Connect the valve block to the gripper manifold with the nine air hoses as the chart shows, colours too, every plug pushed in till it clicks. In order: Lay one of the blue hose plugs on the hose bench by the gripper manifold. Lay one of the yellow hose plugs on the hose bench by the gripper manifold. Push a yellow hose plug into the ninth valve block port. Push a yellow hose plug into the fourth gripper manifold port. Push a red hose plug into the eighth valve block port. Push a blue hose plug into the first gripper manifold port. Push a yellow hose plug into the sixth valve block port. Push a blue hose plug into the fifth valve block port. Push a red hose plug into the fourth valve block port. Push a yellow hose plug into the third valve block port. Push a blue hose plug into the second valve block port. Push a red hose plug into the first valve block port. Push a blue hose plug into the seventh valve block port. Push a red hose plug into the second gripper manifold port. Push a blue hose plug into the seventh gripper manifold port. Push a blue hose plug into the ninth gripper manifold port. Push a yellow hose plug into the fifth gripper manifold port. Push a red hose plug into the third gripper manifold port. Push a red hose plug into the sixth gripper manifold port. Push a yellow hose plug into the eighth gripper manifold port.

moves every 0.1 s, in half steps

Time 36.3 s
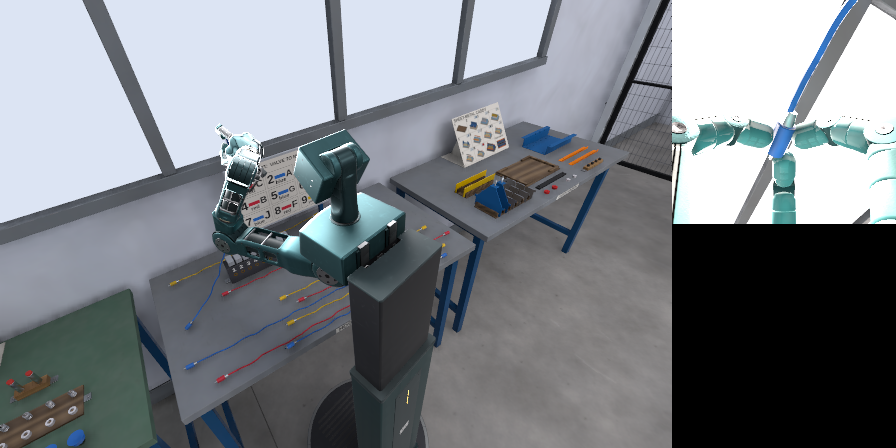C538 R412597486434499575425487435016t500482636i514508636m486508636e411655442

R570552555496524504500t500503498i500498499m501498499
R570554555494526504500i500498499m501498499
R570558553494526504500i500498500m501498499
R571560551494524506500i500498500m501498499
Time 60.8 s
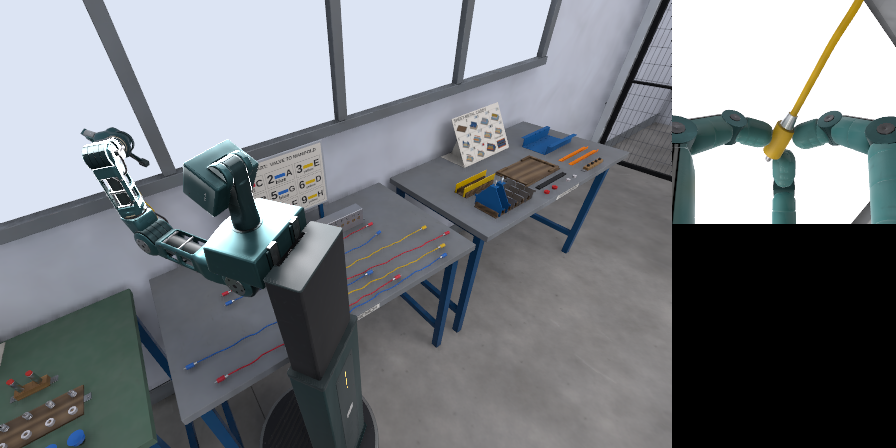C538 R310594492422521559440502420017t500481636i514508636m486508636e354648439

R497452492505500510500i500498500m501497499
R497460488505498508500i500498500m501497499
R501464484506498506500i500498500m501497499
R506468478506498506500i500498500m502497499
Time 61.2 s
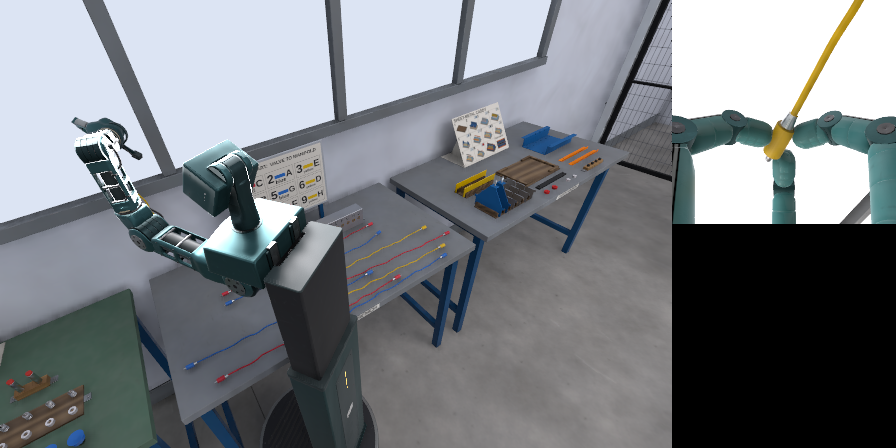C538 R309585489420513559441501420018t500481636i514508636m486508636e353643437

R512472475504496506500i500498499m502497498
R514476471504494504500i500498499m502497498
R516478467504494504500i500498499m502497498
R521480463502494504500i500498500m501497499
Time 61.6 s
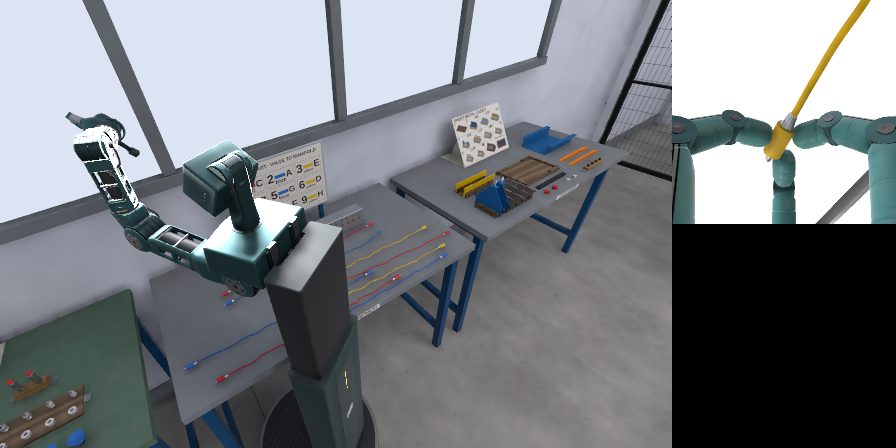C538 R312579483418508556443501418017t500481636i514508636m486508636e353640434

R523482462502494502500i500498500m501497499
R525484458502494502500i500498500m501497499
R527488454502492502500i500498499m502497498
R529490452502492502500i500498499m502497498
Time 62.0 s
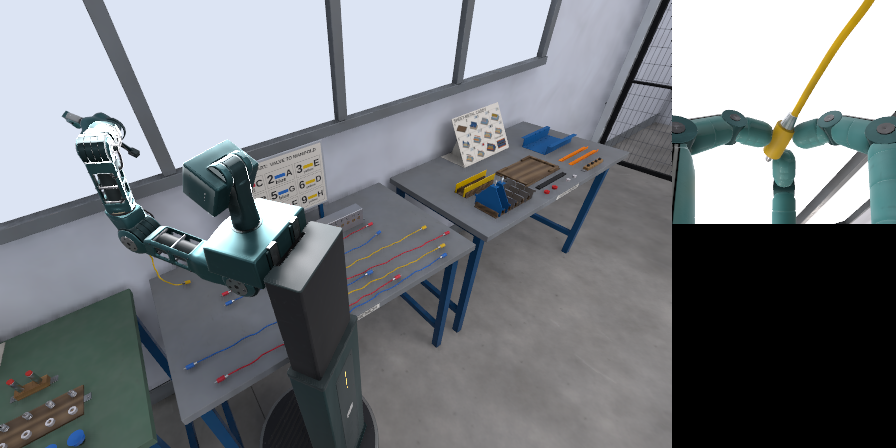C538 R317576473415506552448501415018t500481636i514508636m486508636e352638430

R532490450502492502500i500498499m502497498
R536492444500490502500i500498500m501497499
R538494441500490502500i500498500m501497499
R542494439500490502500i500498500m502497499
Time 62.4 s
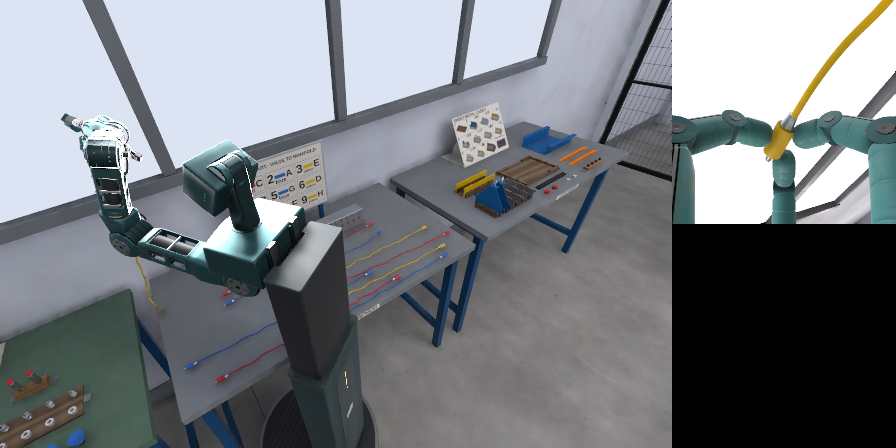C538 R325574461412504546454501411018t500481636i514508636m486508636e350635423

R547496435500488500500t500504498i500498499m502497498
R551498433500490500500i499497499m503496498
R559500436498494500500i499497499m503496498
R566504441i499497499m503496498
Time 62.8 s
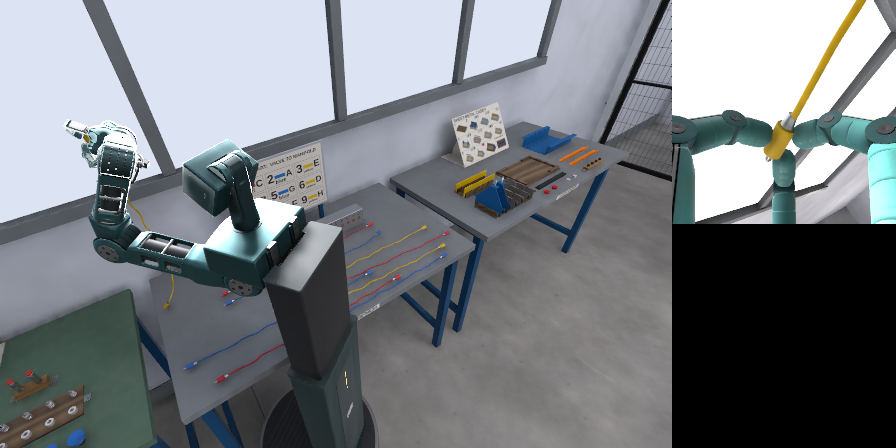C538 R336574447409503540460500408017t500481636i514508636m486508636e349629411

R576506451498504498500i499497500m503496498
R581510466496510496500i500497500m502496498
R585516482494518494500i500497500m502496498
R588520502494526494500i500497499m502496498
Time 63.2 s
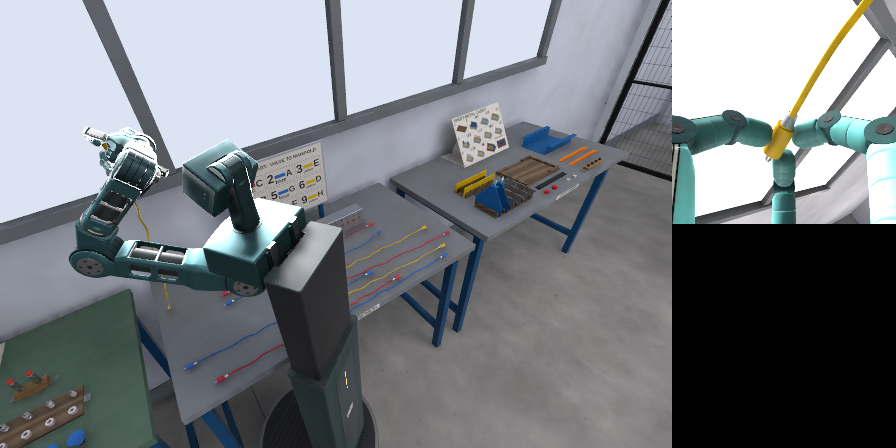C538 R354576439411506546454499411017t500481636i514508636m486508636e353621390

R585520518492532493500i500497499m502496498
R580522532492536493500i500497499m502496498
R575522541492538493500i500497499m502496498
R569522549492538493500i500497499m502496498
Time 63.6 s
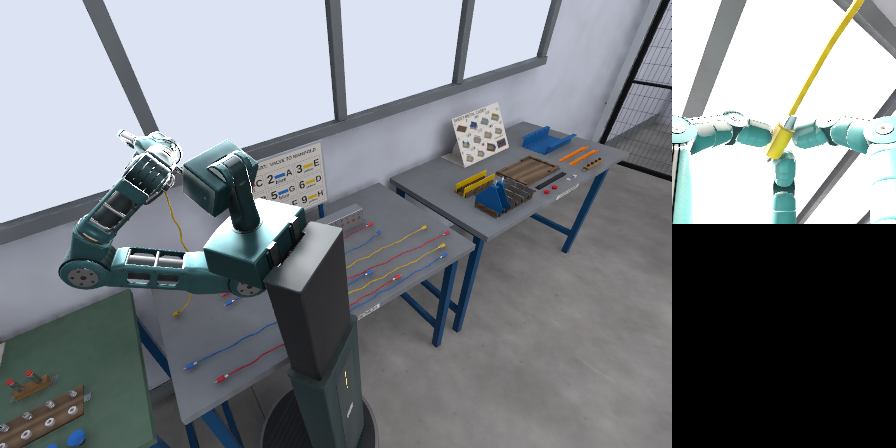C538 R370581444423512563437497423017t500481636i514508636m486508636e356618381

R551516542494530496500i500497499m502496498
R525508522496516498500i500498499m502497498
Rt500503498i501498499m502497498
Ri501498500m501497499
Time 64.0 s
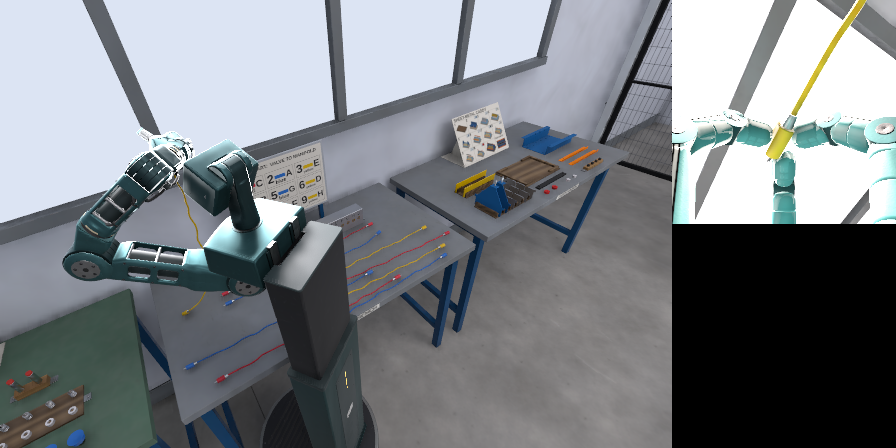C538 R379584451435517574424496435017t500481636i514508636m486508636e355618385

Ri500498500m501498499
Ri500498500m501498498
Ri500498499m502497498
R500500504i500498499m502497498
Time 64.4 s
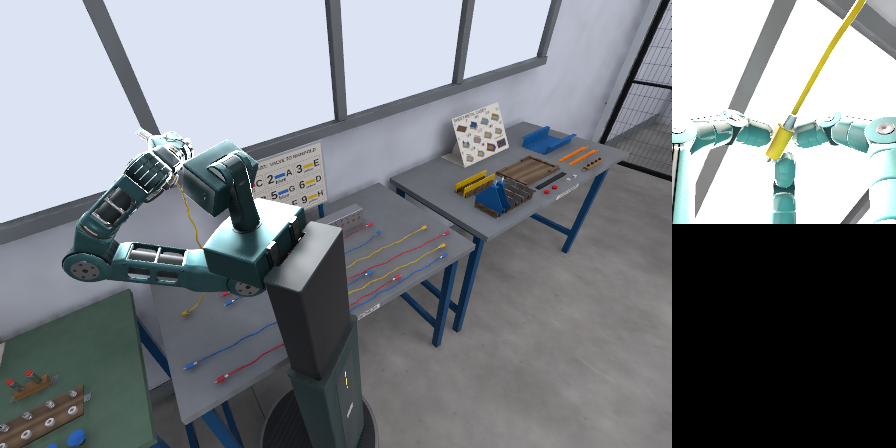C538 R379584450435517574424496435017t500481636i514508636m486508636e355618385

Ri500498499m502497499
Ri500498500m502497499
Ri500498500m502497499
Ri500498500m502497499
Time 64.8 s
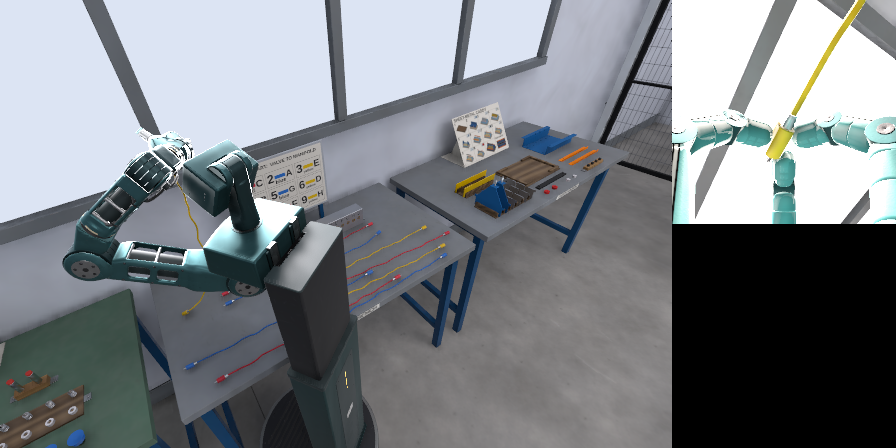C538 R379584451435517574424496435017t500481636i514508636m486508636e355618386

Ri500498499m502497498
R517506515498510500500i500498499m502497498
R541516537494524498500i500498499m502497498
R558526552492534497500i500498500m502497499
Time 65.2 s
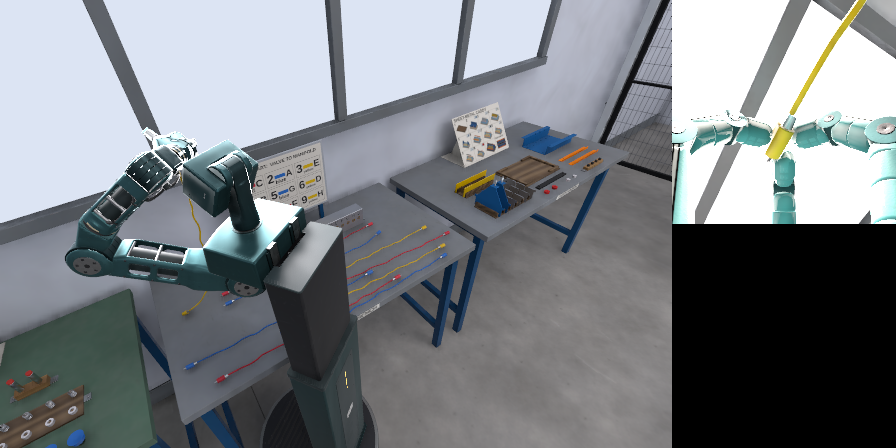C538 R382585453440518578421495439017t500481636i514508636m486508636e354618392

R564534559492538497500i500498500m501497499
R566538559492538497500i500498500m502497499
R566540557492536497500i500498499m502497498
R566544555492534497500i500498499m502497498
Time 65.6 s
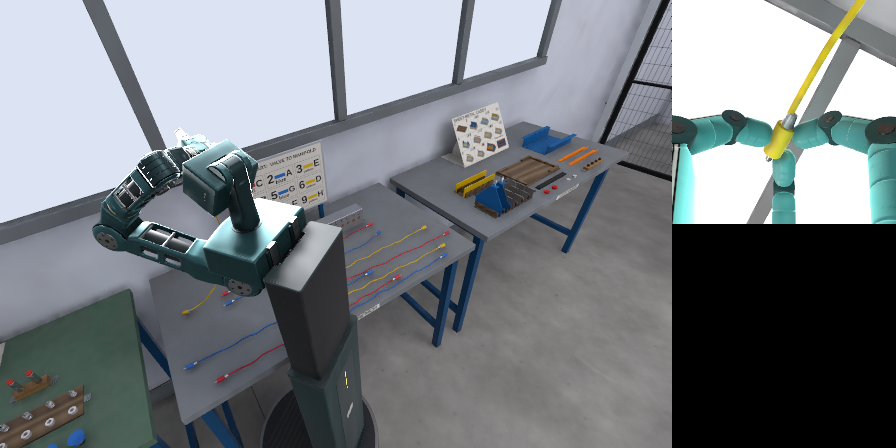C538 R398594467466524591406494467017t500481636i514508636m486508637e353623419

R568548555492534499500i500498499m502497498
R570552555492534499500i500498500m502497499
R570556557494532500500i500498500m502497498
R570560555494530500500i500498500m502497498
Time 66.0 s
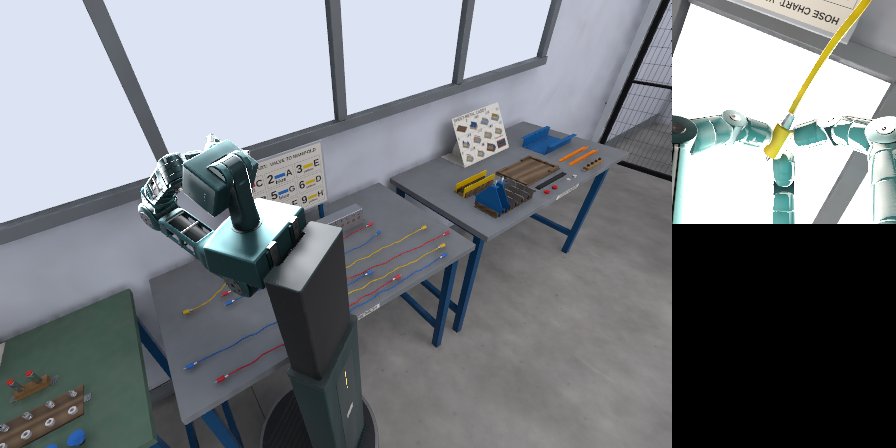C538 R414605480490529595401493492017t500481636i514508636m486508636e363633451

R569564551494530500500i500498499m502497498
R569566549496528500500t500504498i500498499m502497498
R567566547496526500500i500498499m502497498
R565568547496526500500i500498499m502497498
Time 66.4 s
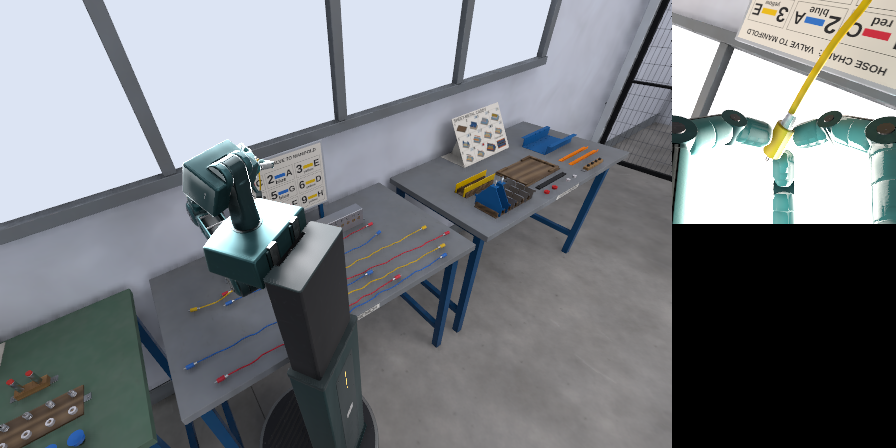C538 R429620491510532594401494513017t500481636i514508636m486508636e382651473

R565572547498524500500t500503499i500498500m502497499
R563574545498522500500i500498500m501497499
R563576543498522500500t500503498i500498500m502497498
R561576540496520500500t500504497i499497499m502497498
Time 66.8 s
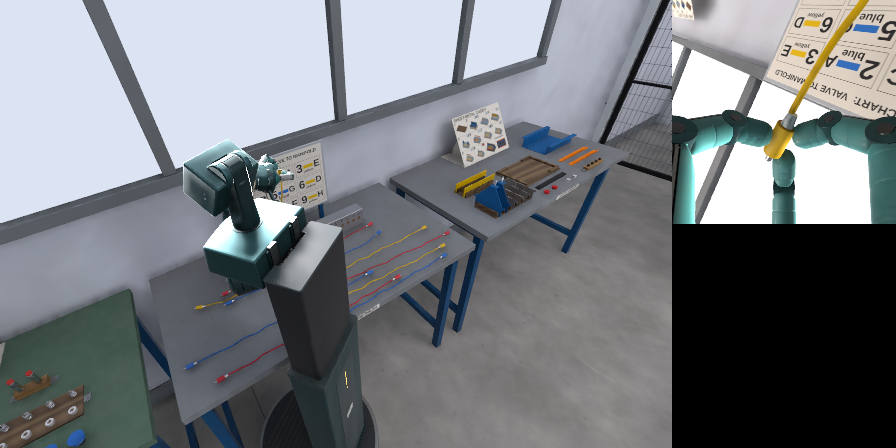C538 R444636501527534590405494530017t500481636i514508636m486508636e402675480

R561576538496518500500t500505497i499497499m503496498
R561578538496518502500t500504498i499497499m503496498
R561580538496518502500i499497499m503496498
R559580538494516504500i500497499m503496498
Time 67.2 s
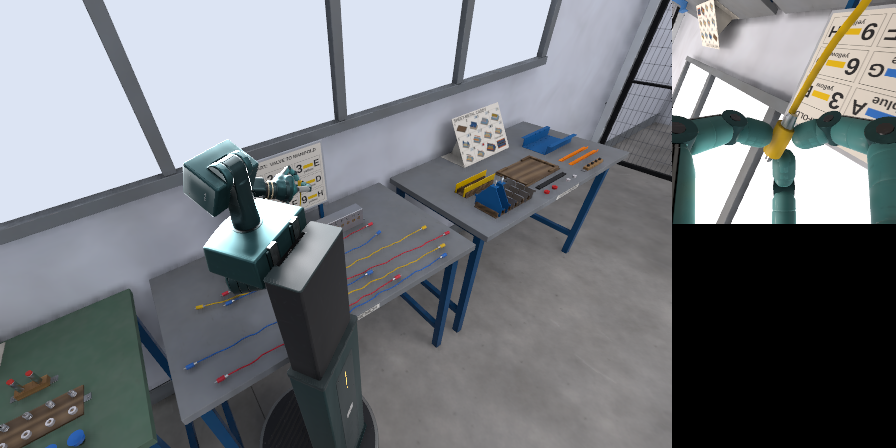C538 R458653509539537585410495543017t500481636i514508636m486508636e419697475

R560580534494514504500i500497499m502496498
R560580532494514504500i500497499m502496498
R560582532492512505500i500497499m502496498
R560582532491512507500i500497499m502496498
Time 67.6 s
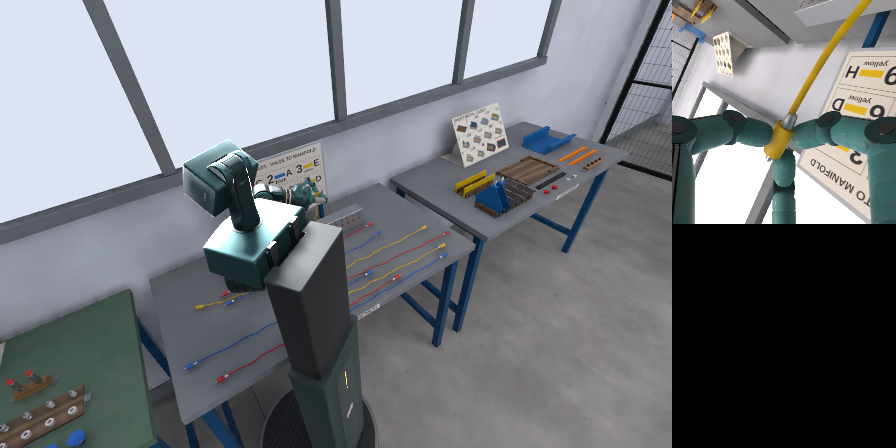C538 R472672517546543578415494553017t500481636i514508636m486508636e430710466

R560582530491510507500i500497499m502496498
R558584526489508507500i500497500m502496498
R558584524489508509500i500497500m502496498
R558586524489506511500i500497499m502496498
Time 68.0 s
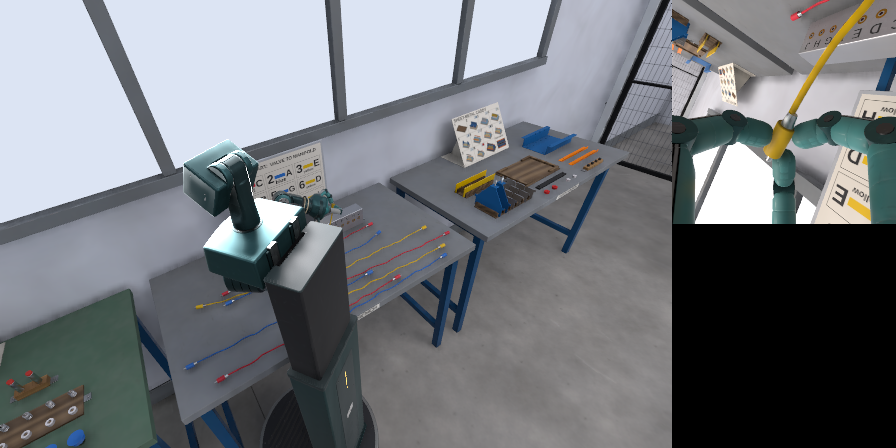C538 R485691523548551571420493559017t500481636i514508636m486508636e439717459

R557588522487504513500i500497499m502496498
R557586518485504513500i500497499m502496498
R557586518485502513500i500497499m502496498
R555588518485502515500i500497499m502496498
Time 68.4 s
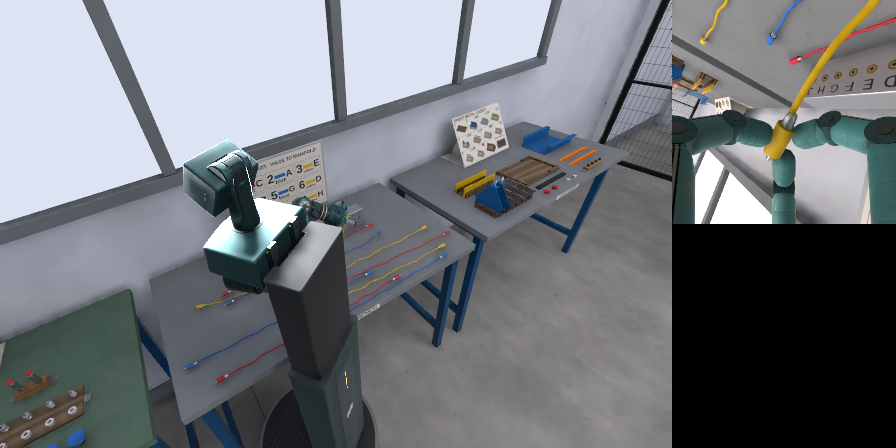C538 R497710527544563564422492562017t500481636i514508636m486508636e446719456

R555590518483502515500i500497499m502496498
R555586518483502515500i500497499m502496498
R555586520483502515500i500497499m502496498
R555586522483500513500i500497500m502496498
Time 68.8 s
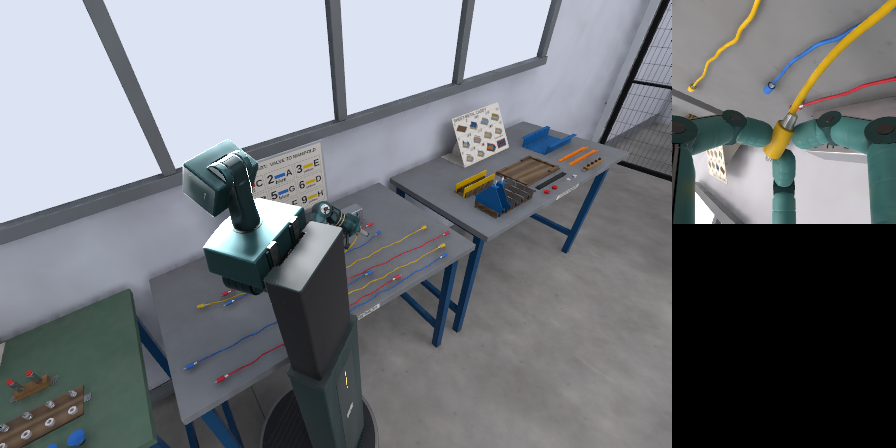C538 R509731531537576554425491565017t500481636i514508636m486508636e453716457

R551584522483500513500i500497500m502496498
R545574521485500511500i500497499m502496498
R539562519487500509500i500497499m502496498
R529548516489500507500i500497499m502496498
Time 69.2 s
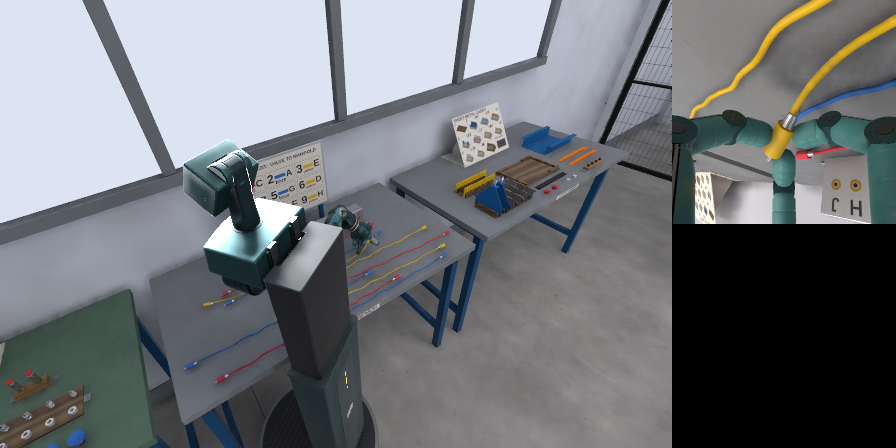C538 R519749535530584544426492566017t500481636i514508636m486508636e460708462

R521534514492500505500i500497499m502496498
R513522511494500504500i500497499m502496498
R508514507496500502500i500497500m502496498
R504506502498500502500t500502499i500499500m501498499
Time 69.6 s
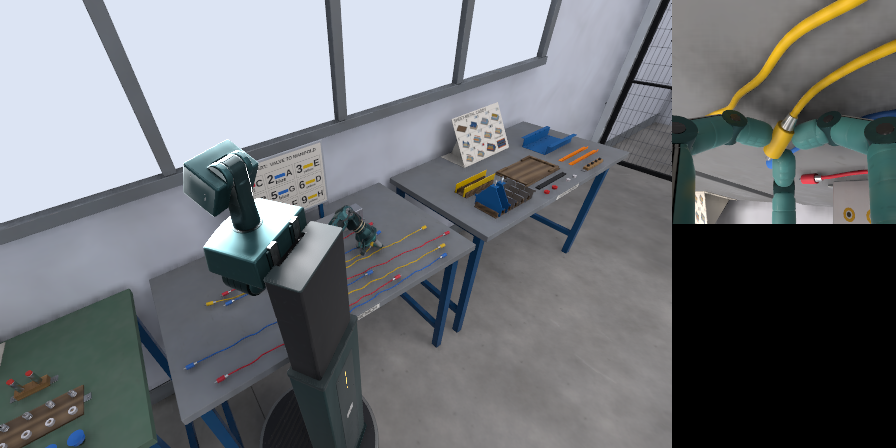C538 R523755537527588540426492567017t500481636i513508635m486508636e464700467

Rt500499500m500500499
Ri501500499m498501500
R500500500t500497500i502501500m498501500
Rt500497500i503501500m497502501
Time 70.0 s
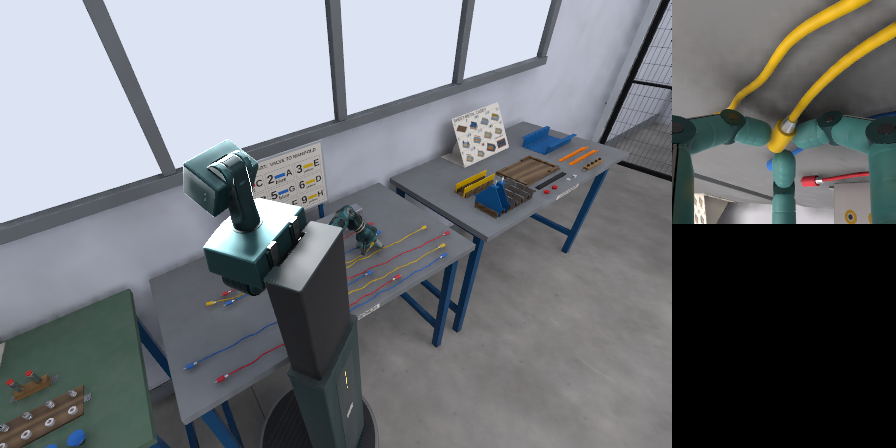C538 R523755537527588540426492567019t500480636i515508636m485508636e464699467

Rt500497500i503502500m496502500
Rt500493500i508505500m492505500
Rt500495500
hold
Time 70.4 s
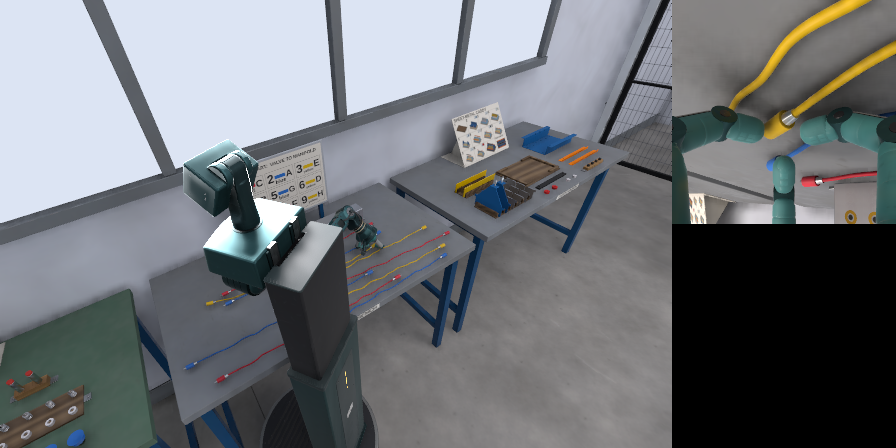C538 R523755537527588540426492567034t500473636i521512636m479512636e464699467

hold
hold
hold
R500498500
R500496500
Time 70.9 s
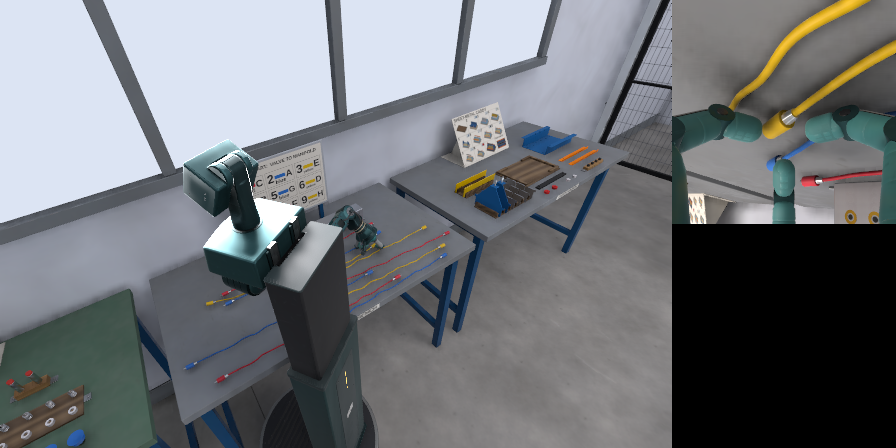C538 R523755537527588540426492567037t500473636i523513636m477513636e464699467

R500490500
R500482500
R498472498502500498500
R498460498506500494500
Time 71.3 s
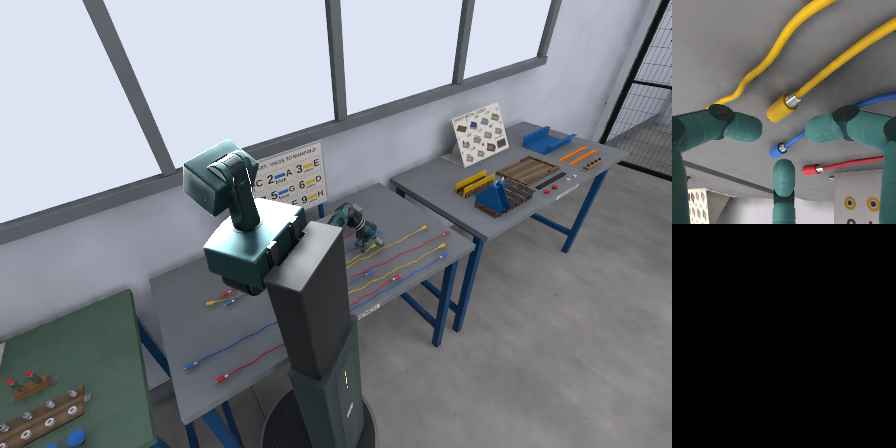C538 R523750537528587541426492567038t500473636i523514636m477513636e464700466

R498444500511500493500
R500428500515500491500
R500422498515500489500
R500426498515500489500
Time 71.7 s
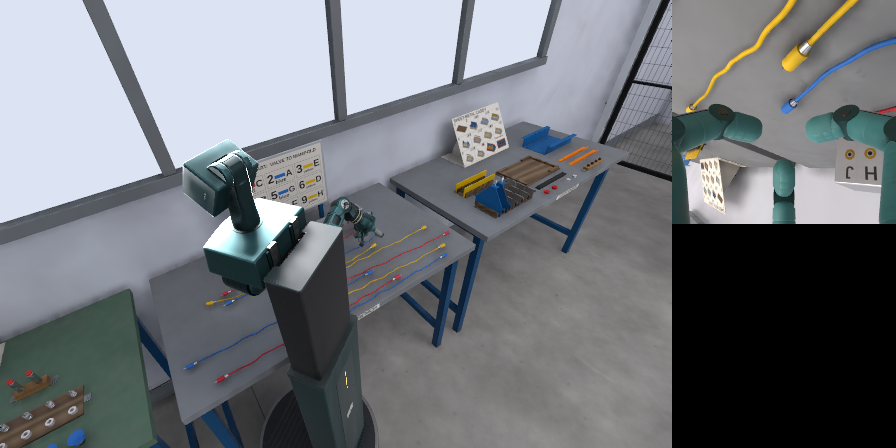C538 R523736537533581548426491566038t500473636i523514636m477513636e462705463

R500436500515500489500
R498452500513500491500
R498470500508500495500
R500488500
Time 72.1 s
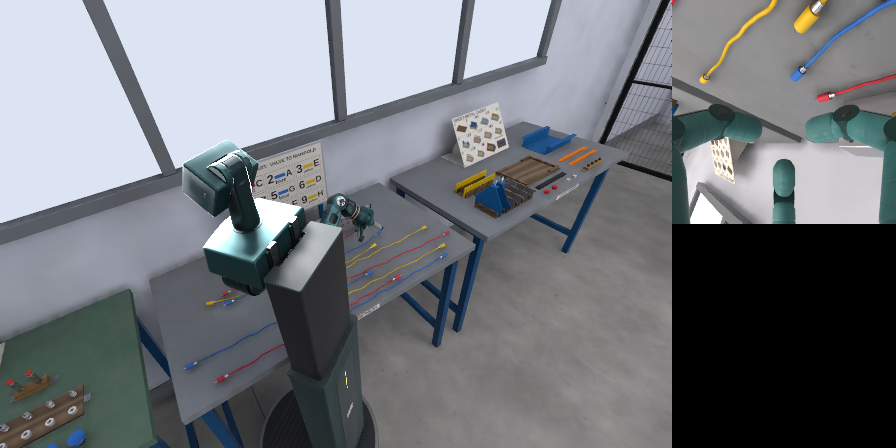C538 R523725537538574556425490565038t500473636i523514636m477513636e461707462

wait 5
R500500498
hold
hold
hold
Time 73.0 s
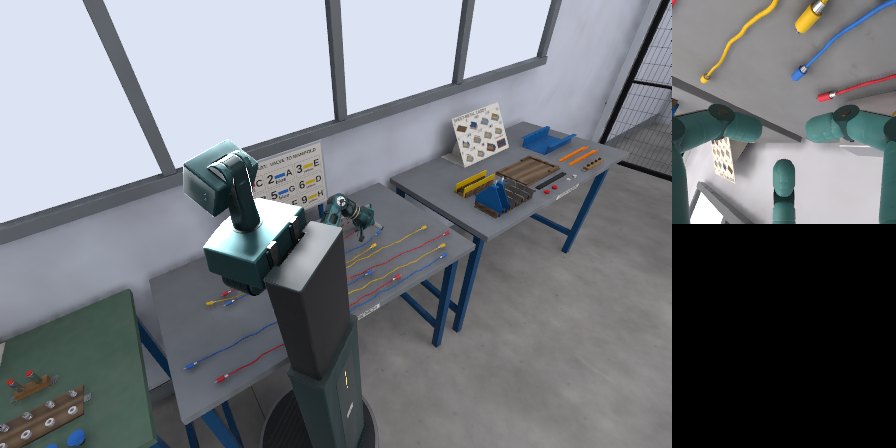C538 R523725537538574556425490565038t500473636i523514636m477513636e461707462

R500496500
R500486500e500488500
R500474500e500474500
R500462500e500462500
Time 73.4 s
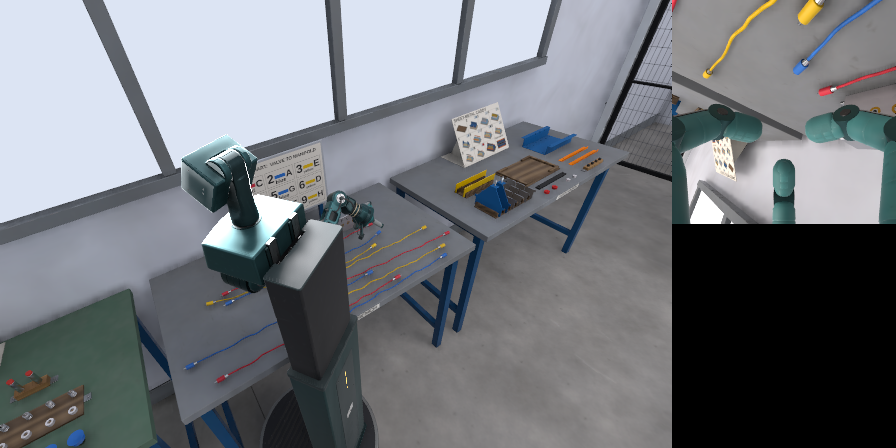C538 R523721537538574556425490565038t500473636i523514636m477513636e461705462

R500454498e500458500
R500448498e502454502
R500452500e500456502
R500458500e500458500
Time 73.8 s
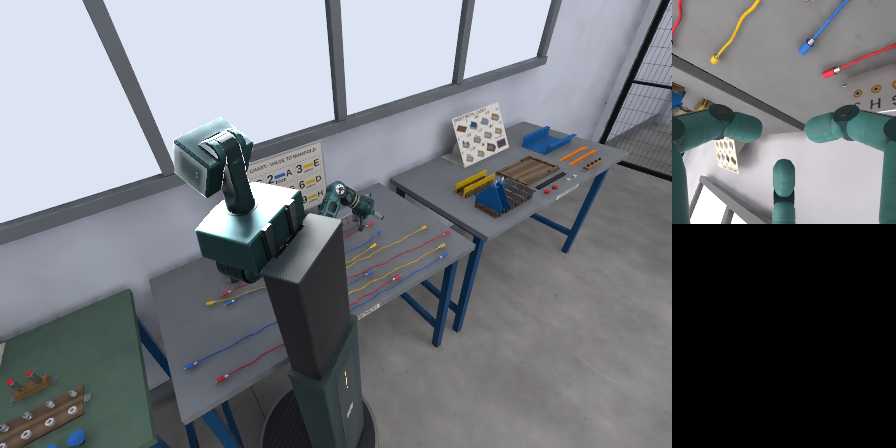C538 R523710537538574556425490565038t500473636i523514636m477513636e461695462

R498460500e500460500
R498460500e500460500
R500462500e500460500
R500460500e500460500
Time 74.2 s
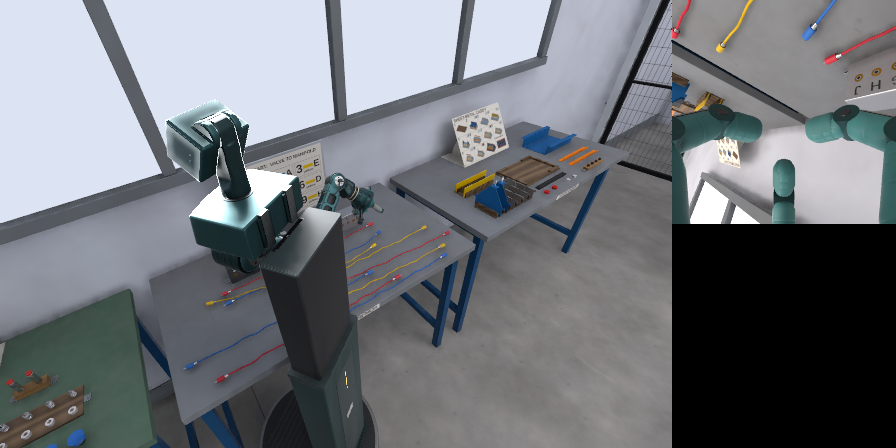C538 R523702537538574556425490565038t500473636i523514636m477513636e461686462

R500460500e500460500
R500460500e500460500
R500460500e500460500
R500460500e500460500
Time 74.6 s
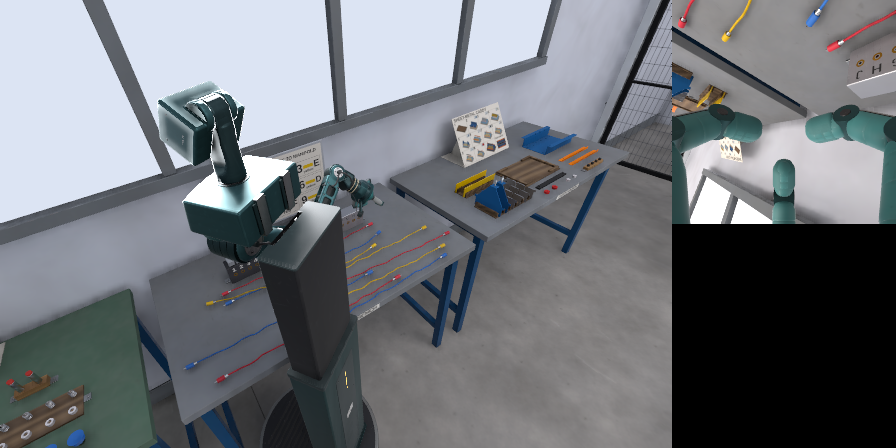C538 R523693537538574556425490565038t500473636i523514636m477513636e461677462

R500460500e500460500
R500462500e500462498
R500466498e500464498
R500474498e498468496
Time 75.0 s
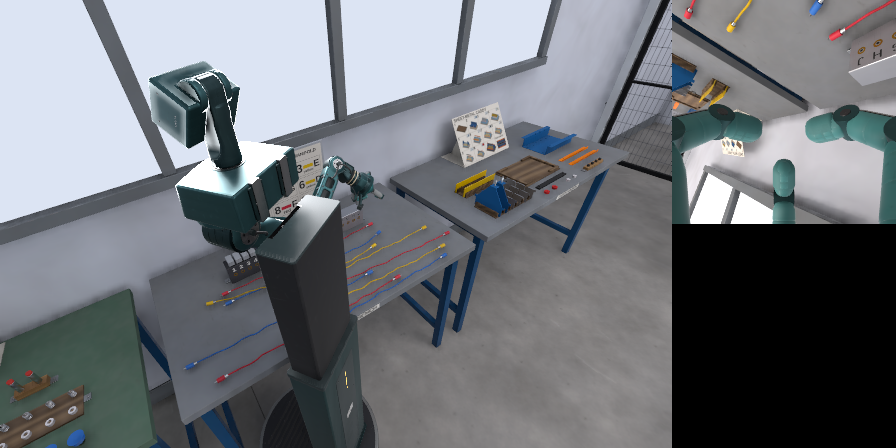C538 R523685537538574556425490565038t500473636i523514636m477513636e461669462

R500488500e498480496
hold
R498500500
hold
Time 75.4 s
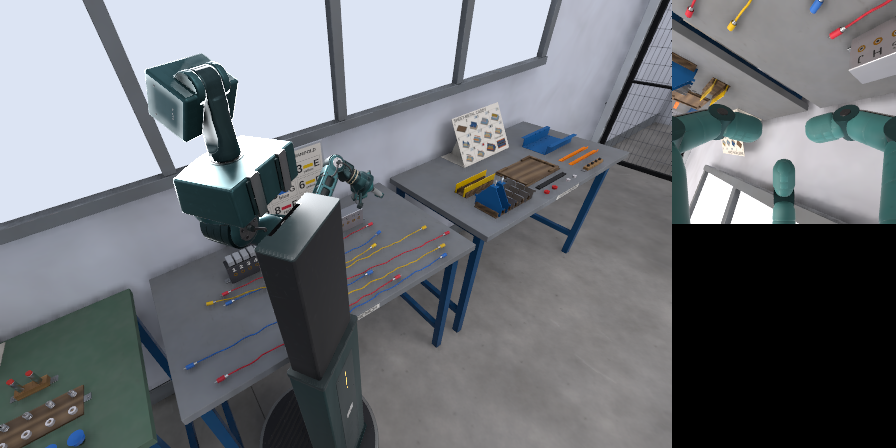C538 R523684537538574556425490565038t500473636i523514636m477513636e461666462

hold
hold
B498500496
B492500488
B484500476
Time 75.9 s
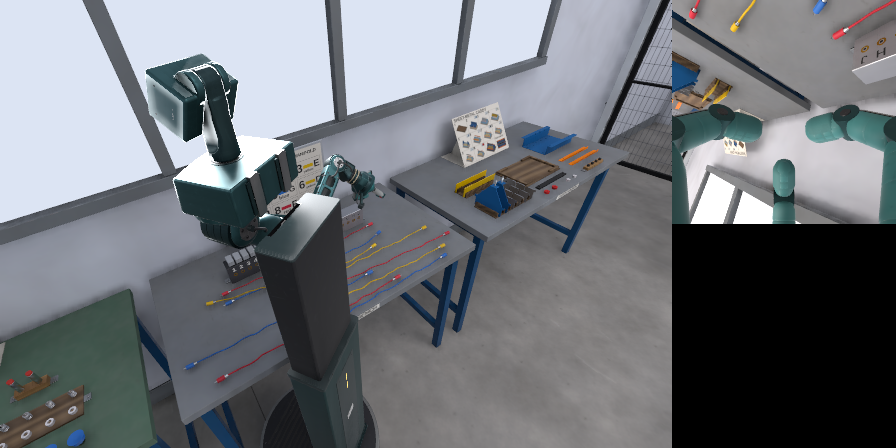C538 R525684535539574555426490567038t500473636i523514636m477513636e463666461

R508500497 B477501464
B470501454
B464502446
R504498496 B459502439
